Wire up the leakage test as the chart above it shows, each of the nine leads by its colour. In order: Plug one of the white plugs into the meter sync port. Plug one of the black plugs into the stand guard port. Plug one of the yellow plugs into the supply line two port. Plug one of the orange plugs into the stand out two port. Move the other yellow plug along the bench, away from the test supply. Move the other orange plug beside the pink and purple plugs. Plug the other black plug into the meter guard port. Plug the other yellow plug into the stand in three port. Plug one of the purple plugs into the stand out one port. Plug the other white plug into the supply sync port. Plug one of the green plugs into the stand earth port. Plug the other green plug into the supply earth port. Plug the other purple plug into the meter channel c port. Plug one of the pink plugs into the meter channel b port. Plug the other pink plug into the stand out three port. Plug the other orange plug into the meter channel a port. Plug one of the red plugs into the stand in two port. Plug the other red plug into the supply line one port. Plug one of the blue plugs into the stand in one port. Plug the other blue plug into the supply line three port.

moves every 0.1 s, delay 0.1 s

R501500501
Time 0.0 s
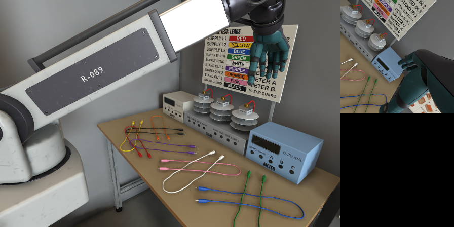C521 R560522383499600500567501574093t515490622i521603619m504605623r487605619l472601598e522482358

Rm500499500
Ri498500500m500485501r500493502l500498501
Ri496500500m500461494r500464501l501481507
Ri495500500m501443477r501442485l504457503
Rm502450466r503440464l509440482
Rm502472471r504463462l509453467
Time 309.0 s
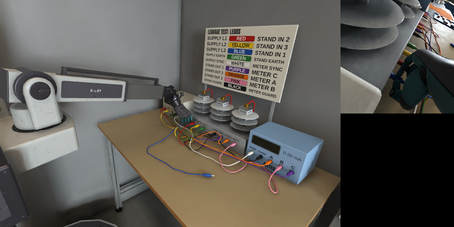C521 R527626529517596523562507422000t517536604i519559603m507533570r492528564l483531556e483570519

R493480493t500494501i499504501
R484476481500500500500t500496500m500500504r500500503l500499504
R477480466500502500500i499502501m500502509r500499505l500500505
R483488450501507499500t500501499r499501509l500500507
R494496438501511499500m499502506r499501506l500501510
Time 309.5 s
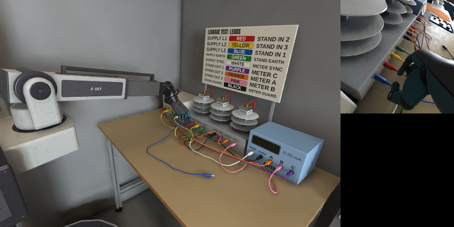C521 R520616518517596523561508421002t517531605i518563604m507534576r492528568l483531559e475561505

R501501433500514499500m499500507r500501504
R503501432500515499500m499501506r500501503l500501504
R504501433500515499500m500501505r500501502l500501502
R505501432500516498500r500501502l500501502
R505502432500516498500m500501502r500501502l500501502
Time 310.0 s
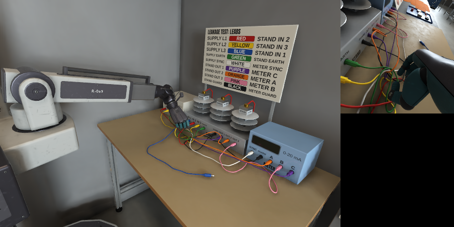C521 R521616483525595519540508409002t517532604i518563605m506535585r492530576l482532567e476561478

R504502432500516498500l500501502
R504501433499516498500
R504501433499515499500
R504501432499516499500l500500501
R504501433499516498500
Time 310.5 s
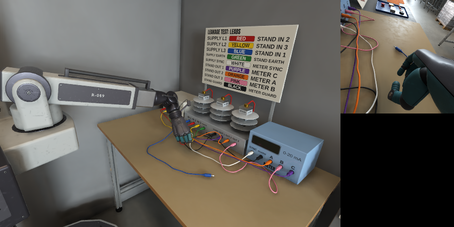C521 R523616450532594513516508402002t517532604i518563605m506536586r492531578l482533569e478561458

R505502437499515498500
R504502443499514498500l500500501
R503501456499511499500
R503500469498507499500
R503500484
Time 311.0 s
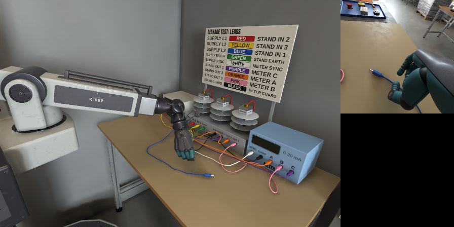C521 R524616417537593504490508401002t517532604i518563605m506536586r492531578l481532570e483562435

hold
R501501500
hold
hold
hold
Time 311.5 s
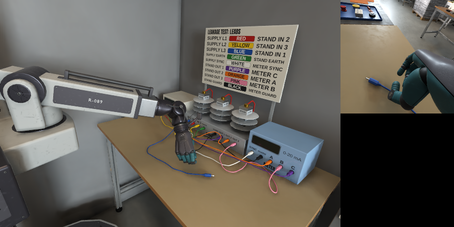C521 R525616414538593502489507401002t517532604i518563605m506536586r492531578l481532570e483563434

hold
R500500502
hold
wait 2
R509506500500501500500
R517513498
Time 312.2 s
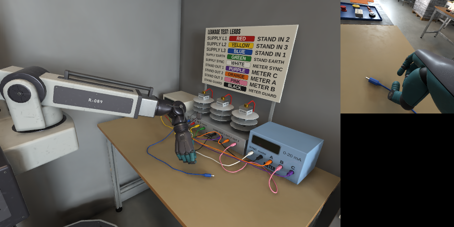C521 R526617414538593502488507401002t517532604i518563605m506536586r492531578l481532570e484563434

R525521497500502500500
R528527497500503500500
R524532498
R516532499
R508526500
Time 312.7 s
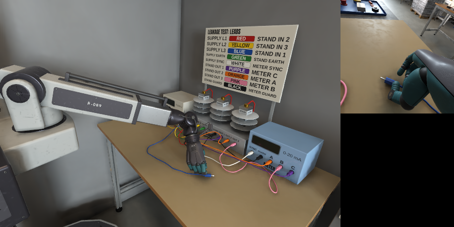C521 R538632413538593501485507401002t517532604i518563605m506536586r492531578l481532570e497576434

R502517500
R500509501
R500504501501500500500
Ri499502502
Ri499502503
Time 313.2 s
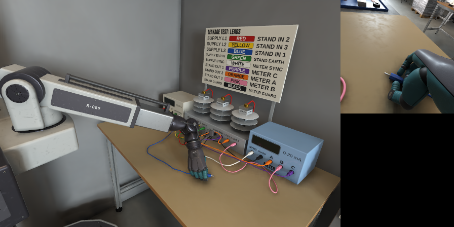C521 R538636412538592501485507401002t518532604i519562603m506536586r492531578l481532570e498580434

Rt500499500i499503503
Rt500503500i500499502
Rt500505500i500497501
hold
Rt500501500i500501501
Rt500503498i500498499m500500499r500500499l501500499
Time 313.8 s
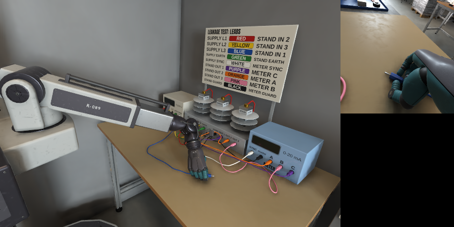C521 R538636412538592501485507401000t518535604i519560603m506536586r492531578l481532570e498580434

Rt500506497i501495498m500498496r500499496l501499496
R501503501t500509496i501492497l502499496
Rt500508496m500498496r500499496l502499496
Rt500509496i501492497m500498496r500499496l502500496
Rt501509496m500499496r500499496l501500496
Rm500499496r500499496l501499496
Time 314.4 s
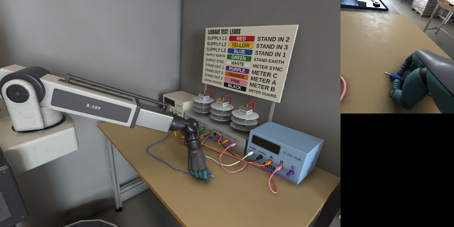C521 R539636413538592501485507401000t518536603i519559602m506533580r492530573l484531564e498580434

Rm500499496r500499496l500499496
Rm500499496r500499496
R500498502t501513493i502488493m500499496r500499496
R500489504t502517490i504484490m500500496r500500496l500501498
R499476508t502516490i502485490
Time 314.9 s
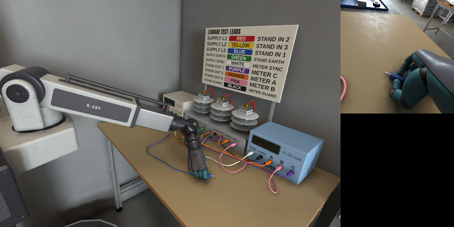C521 R538635413538593501485507401000t518536604i521558603m506532574r492528567l483530559e498578435

R497466513500499500500t502513492i500489493m501500497r500500497l501501498
R493464522501496500500t502510495i501492496m501500497r500500497
R489469534501494501500t502512493i501490494
R486478544501493501500t502514492i502488493r500501498l500500501
R485490549500492500500t502516490i503486491
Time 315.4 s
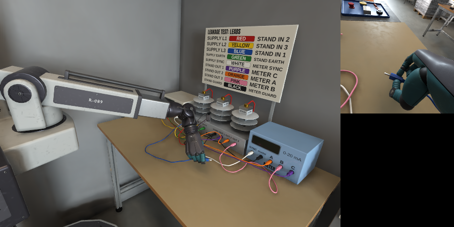C521 R534619425537593504491508401000t517536604i519558603m507532570r492528564l484531556e491564445

R484497551501492500500t503518489i504485490
R484500553501492501500t503519487i504483488
R484501552501492501500
R483502552501491501500
R483502553501491501500
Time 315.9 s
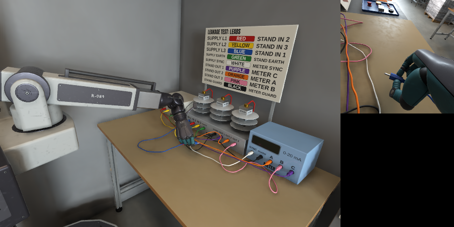C521 R525617453536593510506509401000t517536604i519558603m508532570r492529564l483531556e481563464

R484501552501492501500
R483501552502492501500
R483501552502491501500
R484501552501491501500
R484501552501492501500
